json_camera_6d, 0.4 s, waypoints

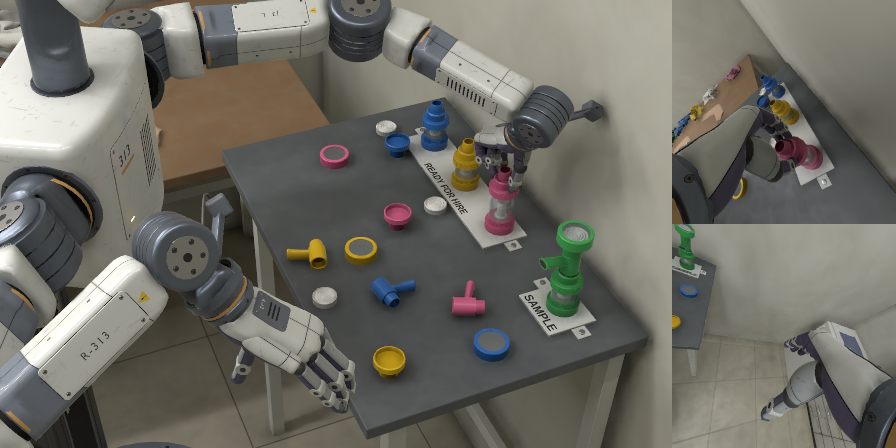R -49 172 1122, 1 75 66, 99 9 -11, 96, tips 15 -12 123, 21 106 124, 4 106 125, -13 107 122, -28 104 102. L 284 -79 1714, 0 75 66, 35 62 -71, 28, tips 15 -24 124, 24 -67 125, 6 -67 125, -10 -43 56, -22 -41 51. Base. Camera 1186, -1 -75 -66
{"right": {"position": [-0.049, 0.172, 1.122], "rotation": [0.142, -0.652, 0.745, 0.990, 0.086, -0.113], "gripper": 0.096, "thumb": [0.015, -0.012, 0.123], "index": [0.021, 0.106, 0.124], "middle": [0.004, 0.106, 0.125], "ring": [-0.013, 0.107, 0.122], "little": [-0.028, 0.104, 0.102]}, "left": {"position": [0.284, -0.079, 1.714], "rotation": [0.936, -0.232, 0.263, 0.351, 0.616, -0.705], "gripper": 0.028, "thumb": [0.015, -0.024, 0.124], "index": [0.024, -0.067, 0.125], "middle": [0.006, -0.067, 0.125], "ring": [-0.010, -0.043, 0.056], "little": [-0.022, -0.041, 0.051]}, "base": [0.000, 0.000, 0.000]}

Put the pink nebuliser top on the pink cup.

{"right": {"position": [-0.049, 0.172, 1.122], "rotation": [0.141, -0.652, 0.745, 0.990, 0.086, -0.113], "gripper": 0.096, "thumb": [0.015, -0.012, 0.123], "index": [0.021, 0.106, 0.124], "middle": [0.004, 0.106, 0.125], "ring": [-0.013, 0.107, 0.122], "little": [-0.028, 0.104, 0.102]}, "left": {"position": [0.284, -0.074, 1.718], "rotation": [0.936, -0.214, 0.280, 0.351, 0.629, -0.693], "gripper": 0.014, "thumb": [0.016, -0.039, 0.120], "index": [0.023, -0.059, 0.123], "middle": [0.005, -0.059, 0.122], "ring": [-0.011, -0.043, 0.056], "little": [-0.022, -0.041, 0.051]}, "base": [0.000, 0.000, 0.000]}
